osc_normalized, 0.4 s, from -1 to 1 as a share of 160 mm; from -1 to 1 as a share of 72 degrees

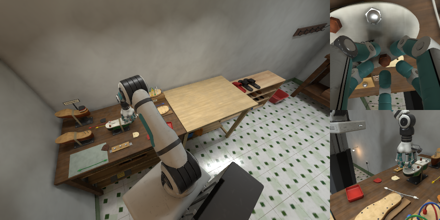R 677 -82 132, 0 0 -100, -100 -10 0, 31, tips 0 -23 147, 23 -8 146, 14 19 146, -14 20 147, -23 -8 146. Base. Camera 2 133 978, 49 -45 -75, -68 -74 0

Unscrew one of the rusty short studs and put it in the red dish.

[-0.002, 0.002, -0.012, 0.000, 0.001, 0.090, 0.78, 0.000, 0.035, 0.000, -0.025, 0.012, 0.001, -0.015, -0.017, 0.001, 0.018, -0.025, 0.001, 0.024, 0.013, 0.001, 0.000, 0.000, 0.000]
